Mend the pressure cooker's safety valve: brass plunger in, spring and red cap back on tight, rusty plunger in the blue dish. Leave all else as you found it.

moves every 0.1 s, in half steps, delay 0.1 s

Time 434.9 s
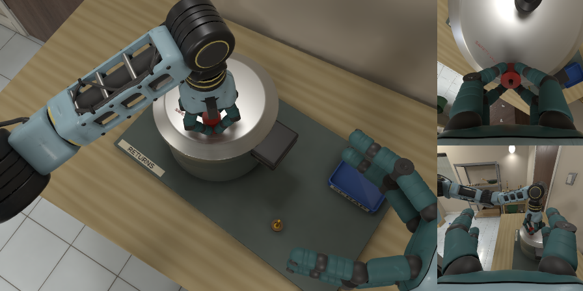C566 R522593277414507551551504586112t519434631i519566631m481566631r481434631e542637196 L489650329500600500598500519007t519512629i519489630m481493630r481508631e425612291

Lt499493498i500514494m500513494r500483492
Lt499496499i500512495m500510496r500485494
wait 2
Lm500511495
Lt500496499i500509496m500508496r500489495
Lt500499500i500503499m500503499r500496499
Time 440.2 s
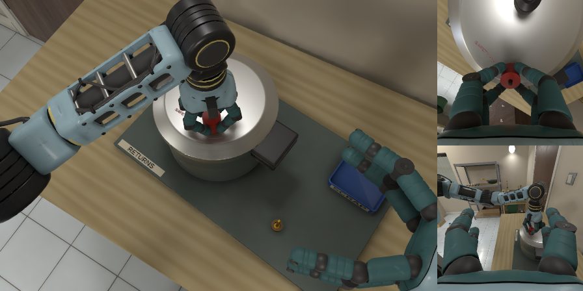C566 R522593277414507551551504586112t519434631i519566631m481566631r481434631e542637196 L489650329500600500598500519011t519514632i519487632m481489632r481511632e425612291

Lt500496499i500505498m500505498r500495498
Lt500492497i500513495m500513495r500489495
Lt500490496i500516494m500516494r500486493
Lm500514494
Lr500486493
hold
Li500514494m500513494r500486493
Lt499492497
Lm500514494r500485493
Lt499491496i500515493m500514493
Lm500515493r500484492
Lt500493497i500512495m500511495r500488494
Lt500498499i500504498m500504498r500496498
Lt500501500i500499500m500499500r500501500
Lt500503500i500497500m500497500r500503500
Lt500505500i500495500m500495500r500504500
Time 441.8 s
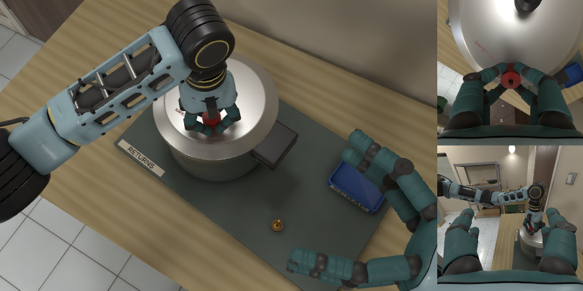C566 R522593277414507551551504586112t519434631i519566631m481566631r481434631e542637196 L489650329500600500598500519010t519513631i519487631m481490631r481511632e425612291

Lt499507500i500494499m500490499r500509499
Lt499506500i500494499m500490499r500509499
Lt499501500i500497500m500494500r500506499
Li500499500m500499500r500501500
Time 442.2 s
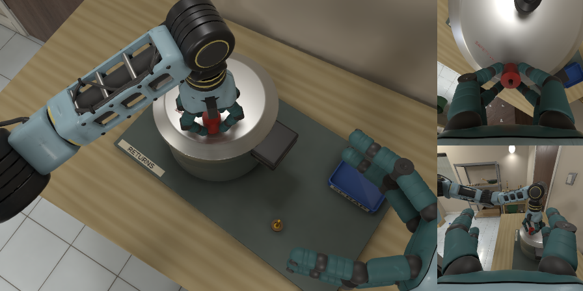C566 R522593277414507551551504586112t519434631i519566631m481566631r481434631e542637196 L489650329500600500598500519022t518519631i519481631m481481631r481519631e425612291

Li500501501
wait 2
Lt500496500i500505500m500504500r500495500
Li500505500
Lt500496500i500506500m500504500r500495500
Lt500501500i500505500m500504500r500495500
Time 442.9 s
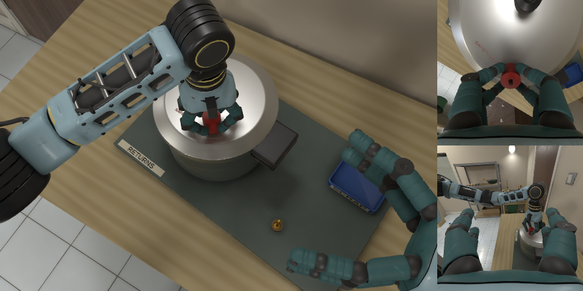C566 R522593277414507551551504586112t519434631i519566631m481566631r481434631e542637196 L489650330500600500598500519012t518515631i519486632m481486631r481514631e425612291

Li500501499m500504500r500495500
Li500500499m500504500r500495500
Lm500504500r500494499
Lm500504501r500494500
Lm500499500r500494499
Lm500501500r500497499
Lt500496499i500508498m500508497r500491496
Lt500491497i500514494m500515493r500485492
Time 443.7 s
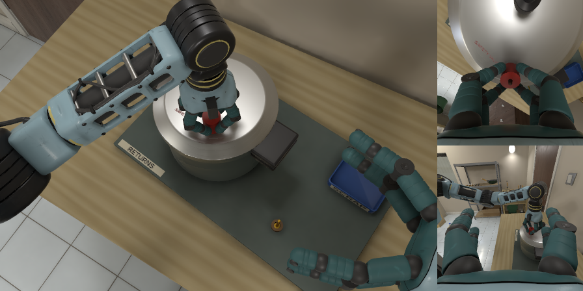C566 R522593277414507551551504586112t519434631i519566631m481566631r481434631e542637195 L489650329500600500598500519013t518516631i519486631m481490631r481510632e425612291

Lt500489496i500518492m500518491r500481490
Lt500495498i500511495m500511495r500487494
Lt500495499i500511496r500486494
hold
Lt500495498m500511495
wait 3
Lt500497499i500509497m500508497r500490496
Lt500499500i500503499m500503499r500496499
Lt500501500i500499500m500499500r500501500
Lt500503500i500497500m500497500r500503500
Lt500504500i500496500m500496500r500504500
hold
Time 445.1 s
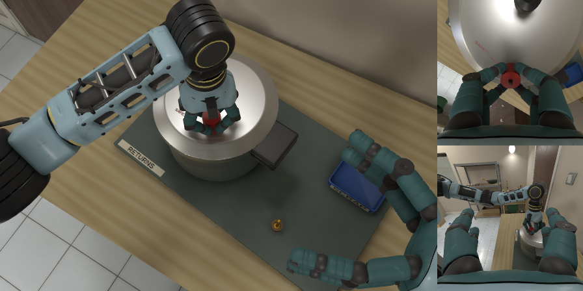C566 R522593277414507551551504586112t519434631i519566631m481566631r481434631e542637196 L489650329500600500598500519013t519515630i519486631m481490631r481511632e425612291

Lr500502500
Lt500498499r500501499
Lt500497500r500501499
hold
Lt500499500
hold
Lt499497501i500505500m500505500r500495500
Lt499498501
Lt500502501i500505500
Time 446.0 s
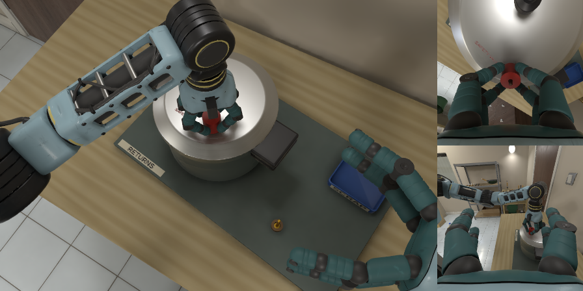C566 R522593277414507551551504586112t519434631i519566631m481566631r481434631e542637196 L489650329500600500598500519013t519514631i519485631m481489631r481512631e425612291

Lt500503500i500500499m500499500r500494500
hold
Lr500493499
Lt500495499i500508498m500508497r500493496
Lt500491497i500515495m500515494r500487493
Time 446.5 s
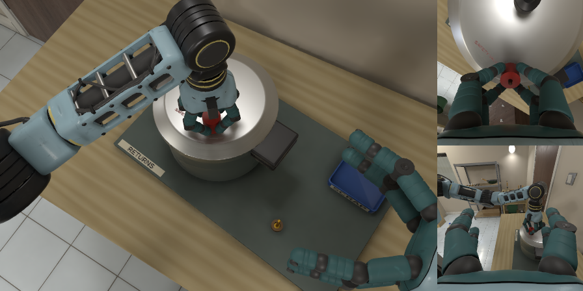C566 R522594277414507551551504586112t519434631i519566631m481566631r481434631e542637196 L489650329500600500598500519014t519516631i519486631m481489631r481509632e425612291

Lt500488496i500520492m500520491r500482490
Lt500492497i500516494m500515494r500484492
Lt500494498i500512495m500511495r500486493
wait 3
Lt499496498i500509496m500508496r500490495
Lt500499500i500503499m500503499r500496499
Lt500501500i500499500m500499500r500501500
Lt500503500i500497500m500497500r500503500
Lt500505500i500496500m500496500r500504500
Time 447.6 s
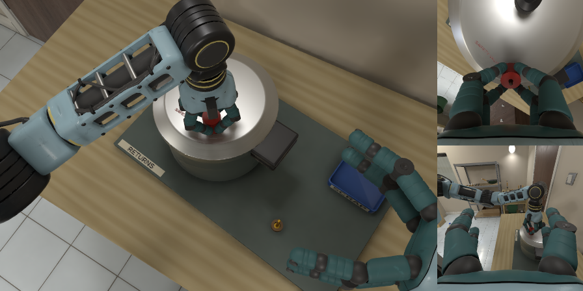C566 R522593277414507551551504586112t519434631i519566631m481566631r481434631e542637196 L489650329500600500598500519011t519514630i519487631m481491631r481510632e425612291

Lt500504500
Lt500502500m500497500r500503500
Lt500498500
hold
hold
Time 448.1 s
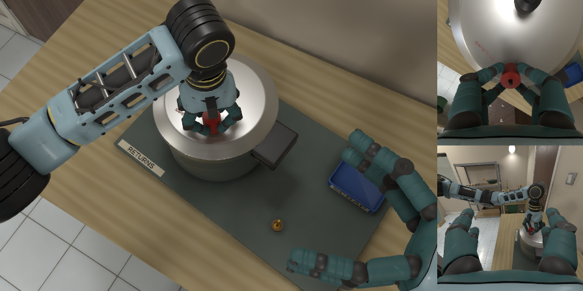C566 R522593277414507551551504586112t519434631i519566631m481566631r481434631e542637196 L489650329500600500598500519016t519516630i519484631m481487631r481514632e425612291

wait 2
Lt499497501i500505500m500505500r500494500
hold
Lt500496500i500505500r500494499
Lt500501500i500500499m500499500r500493499
Lt500497499i500505498m500504498r500494498
Lt500492497i500512495m500512495r500488495
Lt500489495i500517493m500517492r500484492
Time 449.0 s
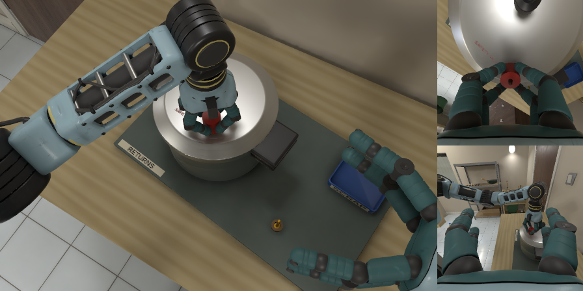C566 R522593277414507551551504586112t519434631i519566631m481566631r481434631e542637196 L489650329500600500598500519011t519513631i519486631m481490631r481510632e425612291

Lt500492497i500513495m500513495r500487494
L496498498i500512495m500512495r500487494
Li500512495r500486494
Lt499492497m500512494r500486493
Li500513494
Lm500513494r500485493
Li500514494
hold
Lt499491496m500514493r500484492
Li500514494
Lt500495498i500507497m500507497r500492496
Lt500501500i500499500m500500501r500501500
Lt500502500i500498500m500498500r500502500
Lt500504500i500496500m500496500r500504500
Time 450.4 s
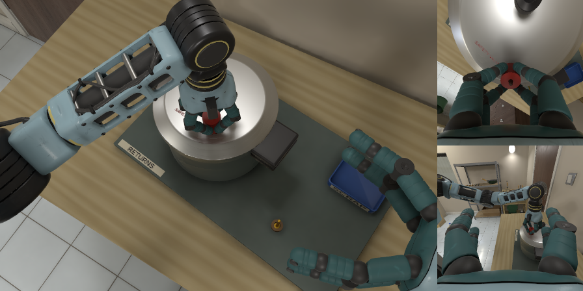C566 R522593277414507551551504586112t519434631i519566631m481566631r481434631e542637196 L489650329500600500598500519010t519513630i519487631m481491631r481511632e425612291

Lt500505500i500495500m500491499r500508499
Lt499506500i500494500m500490500r500509499
Lm500493500r500508499
Lt499500500i500499500m500498500r500502500
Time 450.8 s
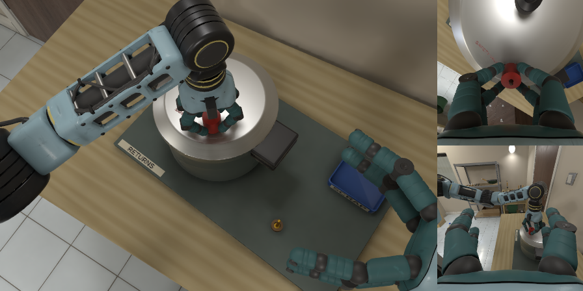C566 R522593277414507551551504586112t519434631i519566631m481566631r481434631e542637196 L489650329500600500598500519021t519519630i519482631m481482631r481519631e425612291

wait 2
Lr500499500
hold
Lt500497500i500504500m500504500r500496500
hold
Lt500496500i500504500m500504500r500496500
Lt500502500i500504500m500504500r500496500
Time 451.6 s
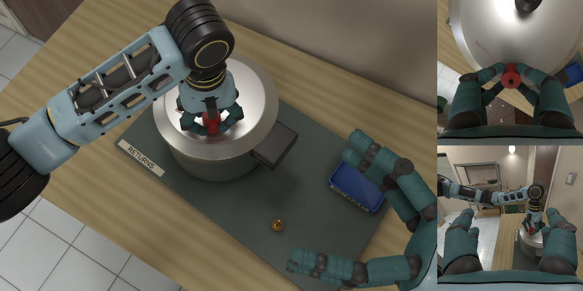C566 R522593277414507551551504586112t519434631i519566631m481566631r481434631e542637196 L489650329500600500598500519014t518516631i519485631m481485631r481515631e425612291

Li500504500m500504500r500496500
Li500499500m500504500r500496500
Lm500504500r500495500
Lm500504500r500495500
Lt500501500m500504500r500494499
Lm500499500r500494499
Lr500494499
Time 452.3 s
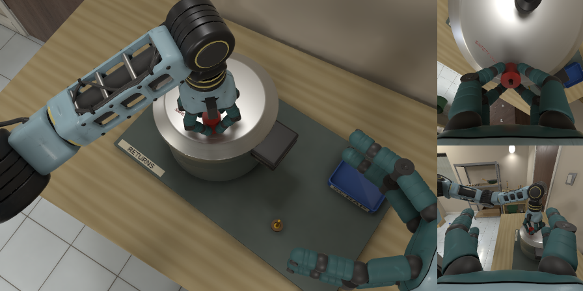C566 R522593277414507551551504586112t519434631i519566631m481566631r481434631e542637196 L489650329500600500598500519018t518519631i519485631m481490631r481509632e425612291

Lt500497499i500506498m500507497r500493497
Lt500492497i500513495m500514494r500487493
Lt500489496i500518492m500519491r500482490
hold
Lt500494498i500513494m500514493r500485492
Lt500493498i500514494m500515493r500483492
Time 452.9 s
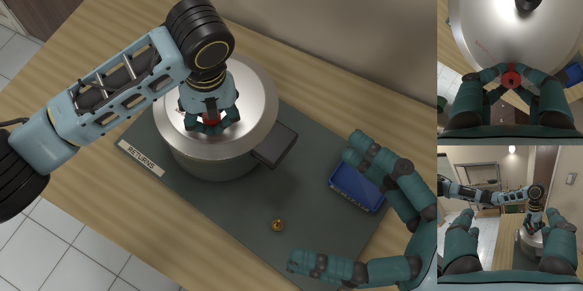C566 R522593277414507551551504586112t519434631i519566631m481566631r481434631e542637196 L489650329500600500598500519009t519513629i519489630m481494630r481508631e425612291

hold
Li500515493m500516492r500483491
Lt500492497r500482491
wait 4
Lt499496499i500510496m500509495r500489494
Lt499501501i500501499m500497499r500501498
Lt500504502i500494501m500489501r500509500
Li500494501m500488501r500510500
Lt500504501i500494501m500489501r500510501
Lt500502501i500497501m500495501
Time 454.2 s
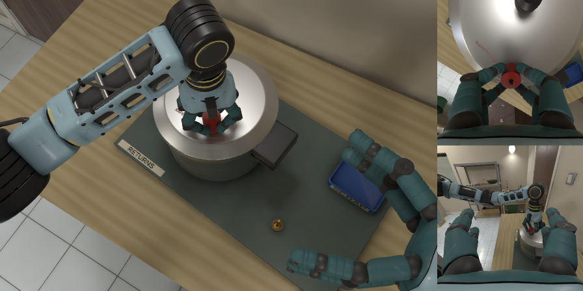C566 R522593277414507551551504586112t519434631i519566631m481566631r481434631e542637196 L489650329500600500598500519017t519517631i519484631m481484631r481516631e425612291

Lt500501500m500499500r500501500
hold
Lt500499500i500501500
Lt500495500i500506500m500505500r500495500
hold
Lt500494500i500506500m500505500r500495500
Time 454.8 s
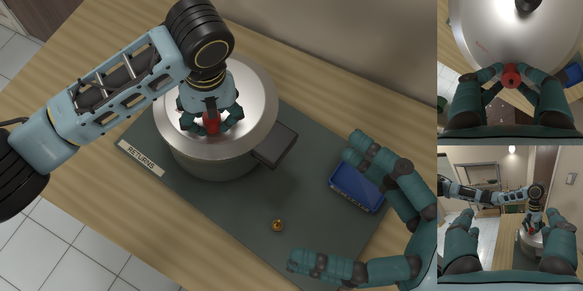C566 R522593277414507551551504586112t519434631i519566631m481566631r481434631e542637196 L489650329500600500598500519016t519516631i519484631m481484631r481517631e425612291

Lt500499500i500506500m500505500r500495500
Li500501500m500505500r500495500
Lm500505500r500495500
Li500500499m500505500r500494500
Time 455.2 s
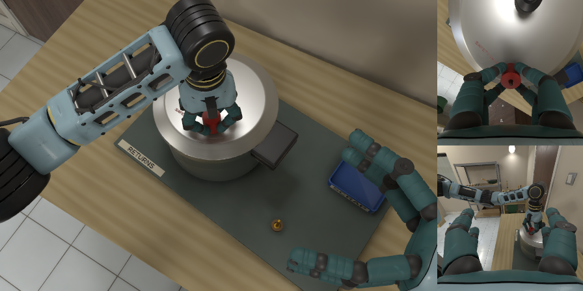C566 R522593277414507551551504586112t519434631i519566631m481566631r481434631e542637196 L489650329500600500598500519012t519515632i519487632m481490632r481512632e425612291

Lm500500499r500494499
Lm500500499r500493499
Lt500496499i500506498m500506498r500494498
Lt500492497i500513495m500514495r500488494
Lt500488495i500519491m500519491r500482490
Li500519491m500518491r500481490
Lt499492497i500512495m500512495r500487494
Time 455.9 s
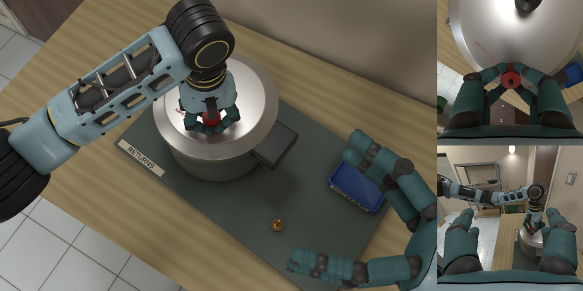C566 R522593277414507551551504586112t519434631i519566631m481566631r481434631e542637195 L489650329500600500598500519006t519512630i519489631m481493631r481509631e425612291

Lt499493497
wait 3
Lt499495498i500509496m500509496r500490496
Lt500498500i500503499m500503499r500497499
Lt500501500i500499500m500499500r500501500
Lt500503500i500497500m500497500r500503500
Lt500505500i500495500m500495500r500504500
Lt499506500i500494500m500490500r500509499
Lt499506500i500494500m500489500r500509499
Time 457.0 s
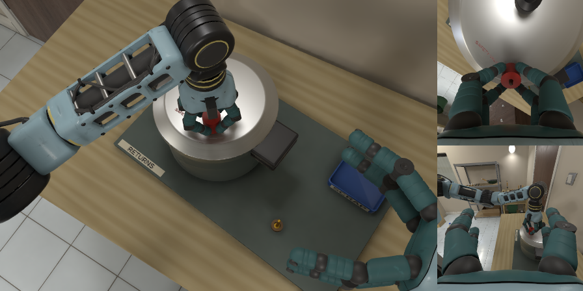C566 R522593277414507551551504586112t519434631i519566631m481566631r481434631e542637196 L489650329500600500598500519017t519517631i519484631m481487631r481514632e425612291

Lt499501500i500498500m500494500
Lm500499500r500501500
Lt500498500
hold
Lr500499500
Lt500495500i500505500m500505500r500495500
hold
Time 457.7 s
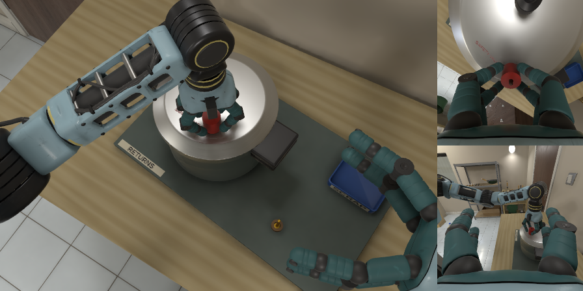C566 R522593277414507551551504586112t519434631i519566631m481566631r481434631e542637196 L489650329500600500598500519020t518518631i519482631m481482631r481518631e425612291

Lt500495500i500505500m500505500r500495500
Lt500501500i500505500m500505500r500495500
Li500503500m500505500r500495500
Li500500499m500505500r500495500
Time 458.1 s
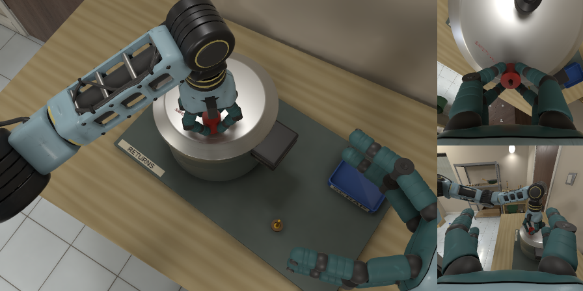C566 R522593277414507551551504586112t519434631i519566631m481566631r481434631e542637196 L489650329500600500598500519013t518516631i519487631m481490632r481512632e425612291

Li500499500m500506500r500494500
Lm500501500r500493500
Lr500493499
Lt500495498i500507497m500508496r500492496
Lt500491497i500514494m500516493r500487493
Lt500488496i500520491m500521490r500482490
Lt500493498i500513495m500513494r500488494
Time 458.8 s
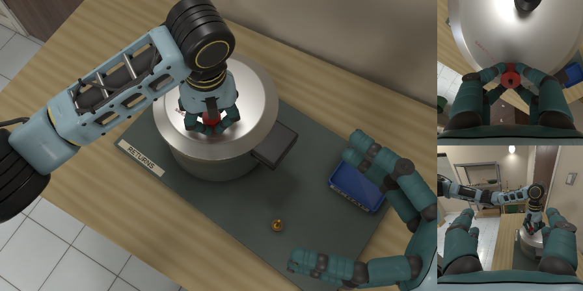C566 R522594277414507551551504586112t519434631i519566631m481566631r481434631e542637196 L489650329500600500598500519009t519514630i519488630m481493631r481509631e425612291

Li500511495r500488494
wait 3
Lt500495498i500508497m500509496r500490496
Lt500498500i500503499m500503499r500497499
Lt500501500i500499500m500499500r500501500
Lt500503500i500497500m500497500r500503500
Lt500505500i500496500m500496500r500505500
hold
Li500497500m500497500
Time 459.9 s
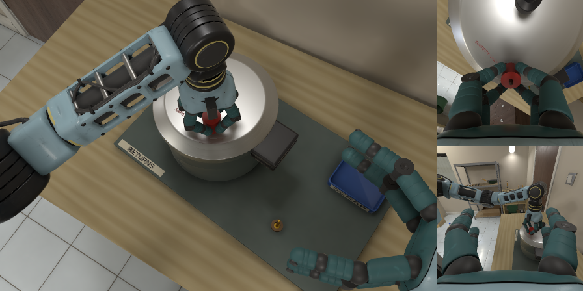C566 R522593277414507551551504586112t519434631i519566631m481566631r481434631e542637196 L489650329500600500598500519016t519517631i519485631m481490631r481513632e425612291

Lt500498500i500499500
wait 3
Lm500495500r500504500
Lt499496500i500505500m500506500r500493499
Lm500506500r500493499
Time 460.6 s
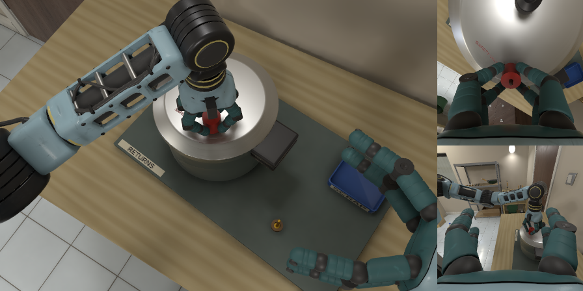C566 R522593277414507551551504586112t519434631i519566631m481566631r481434631e542637196 L489650329500600500598500519015t519516631i519484631m481486631r481515632e425612291

Lt500498500
Lt500501500i500499500m500501499r500494499
Li500499500r500493499
hold
Lt500497499i500505498m500505498r500495498
Lt500493497i500512495m500512495r500490494
Lt500489495i500518492m500518492r500483491
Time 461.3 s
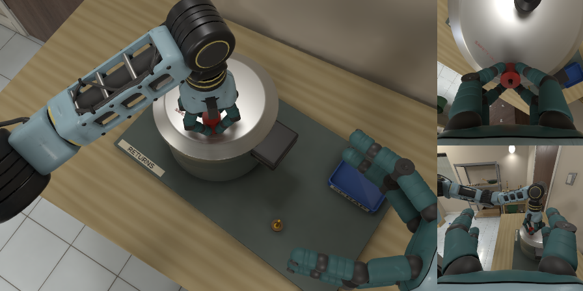C566 R522594277414507551551504586112t519434631i519566631m481566631r481434631e542637195 L489650329500600500598500519011t519514631i519487631m481491631r481509632e425612291

Lt500491496i500515493m500515493r500485492
Lt500494498i500511496m500511495r500488494
Li500510496
hold
Lt499494498m500510496r500487494
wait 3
Lt500495499i500508497m500508497r500490496
Lt500498500i500503499m500503499r500497499
Lt500501500i500499500m500499500r500501500
Lt500503500i500497500m500497500r500503500
Lt500504500i500496500m500496500r500504500
hold
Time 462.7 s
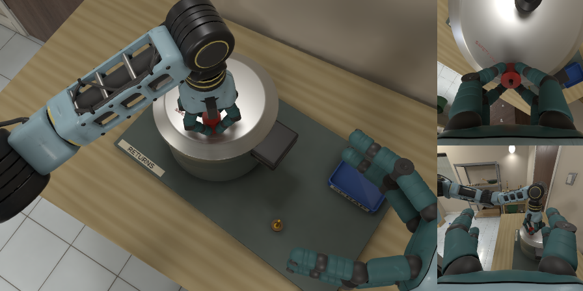C566 R522593277414507551551504586112t519434631i519566631m481566631r481434631e542637196 L489650329500600500598500519014t519516631i519485631m481490631r481512631e425612291

hold
Lt500500499i500500499r500501499
Lt500498499
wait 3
Lt499498501i500502501m500505500r500496500
hold
Lt499500501m500505500
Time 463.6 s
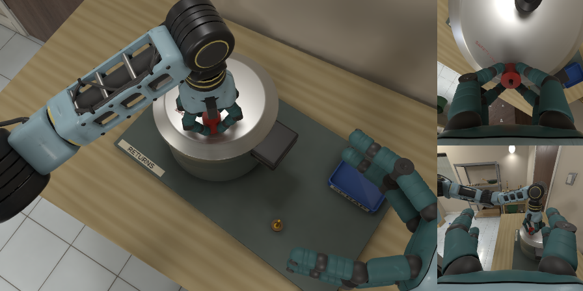C566 R522593277414507551551504586112t519434631i519566631m481566631r481434631e542637196 L489650329500600500598500519014t519515630i519485630m481490631r481513631e425612291

Lt500503501i500503501m500500499r500496501
Lt500503500i500504500m500499499r500495500
Li500499500r500494500
Lr500493499
Lt500495498i500507497m500507497r500492496
Lt500490497i500515494m500514494r500486493
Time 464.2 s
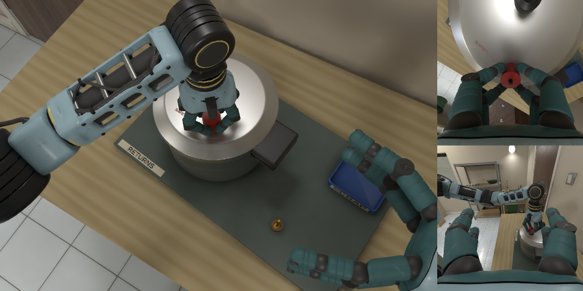C566 R522594277414507551551504586112t519434631i519566631m481566631r481434631e542637196 L489650329500600500598500519015t519517631i519486631m481490631r481509632e425612291

Lt500487496i500520492m500518492r500482490
Lt500490496r500482490
Lt500495499i500511496m500510496r500487494
Lt500495498r500488494
Li500511495
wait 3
Lt499496499i500509497m500508497r500491496
Lt500499500i500503499m500503499r500497499
Lt500501500i500499500m500499500r500501500
Lt500503500i500497500m500497500r500503500
Lt500504500i500496500m500496500r500503500
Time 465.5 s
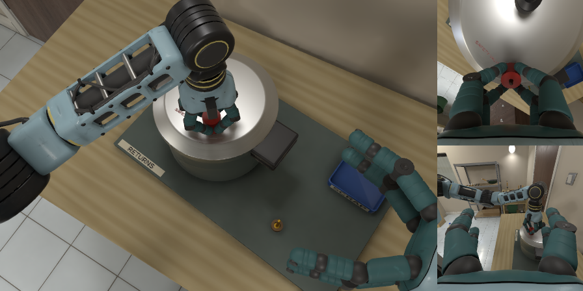C566 R522593277414507551551504586112t519434631i519566631m481566631r481434631e542637196 L489650329500600500598500519012t519515630i519487631m481491631r481510632e425612291

hold
Lr500502500
Lt500498500
Lt500497500r500502500
Lr500501499
Lr500501499
hold
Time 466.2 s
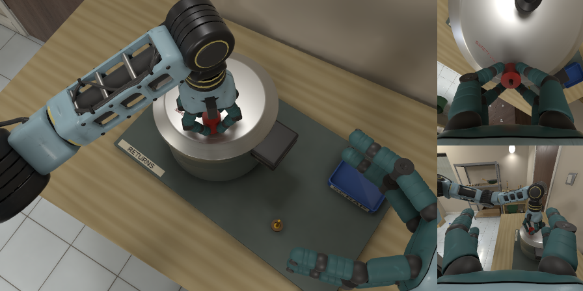C566 R522593277414507551551504586112t519434631i519566631m481566631r481434631e542637196 L489650329500600500598500519015t519515630i519484631m481488631r481514631e425612291

Lt499497501i500505500m500504501r500496500
hold
Lt499501500m500504500
Li500499500m500500499r500495500
Li500499500r500494500
Lt500501500r500494499
Lt500499500i500503499m500502499r500497498
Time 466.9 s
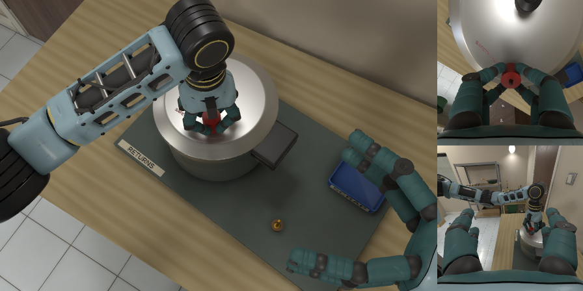C566 R522594277414507551551504586112t519434631i519566631m481566631r481434631e542637196 L489650329500600500598500519015t518516631i519485631m481489631r481510632e425612291

Lt500495499i500510497m500509497r500491496
Lt500491496i500516493m500516493r500485492
Lt500491496i500516493r500484492
Lt500494497i500512495m500510495r500487494
Lm500510496
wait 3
Lt500496499i500508497m500508497r500490496
Lt500499500i500503499m500503499r500497499
Lt500501500i500499500m500499500r500501500
Lt500503500i500497500m500497500r500503500
Lt500503500i500497500m500497500
